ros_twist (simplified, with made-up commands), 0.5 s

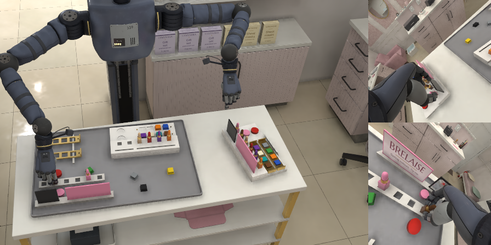R 619 -366 46, 0 0 -100, 100 -3 0, 16, tips 15 30 124, 24 62 125, 6 61 126, -10 40 66, -22 39 60. L 460 390 198, 1 0 -100, -100 10 -1, 21, tips 15 -22 124, 15 -72 125, 6 -43 74, -10 -40 66, -21 -39 60. Base. Camera 1764 -155 1468, -68 19 -71, 22 97 5

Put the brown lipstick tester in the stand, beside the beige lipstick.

right_twist: {linear: {x: 0.001, y: 0.000, z: 0.024}, angular: {x: 0.00, y: 0.00, z: 0.00}}
right_gripper: {position: 0.000}
right_thumb: {thumb_x: 0.003, thumb_y: 0.024, thumb_z: -0.008}
right_index: {index_x: -0.001, index_y: -0.009, index_z: -0.002}
right_middle: {middle_x: -0.001, middle_y: -0.009, middle_z: -0.005}
right_ring: {ring_x: 0.000, ring_y: -0.001, ring_z: -0.005}
right_little: {little_x: 0.002, little_y: 0.000, little_z: -0.004}
left_twist: {linear: {x: 0.000, y: 0.000, z: 0.000}, angular: {x: 0.00, y: 0.00, z: 0.00}}
left_gripper: {position: 0.021}
left_thumb: {thumb_x: 0.000, thumb_y: 0.000, thumb_z: 0.000}
left_index: {index_x: 0.000, index_y: 0.000, index_z: 0.000}
left_middle: {middle_x: 0.000, middle_y: 0.000, middle_z: 0.000}
left_ring: {ring_x: 0.000, ring_y: 0.000, ring_z: 0.000}
left_little: {little_x: 0.000, little_y: 0.000, little_z: 0.000}
cmd_vel: {linear: {x: 0.000, y: 0.000}, angular: {z: 0.000}}
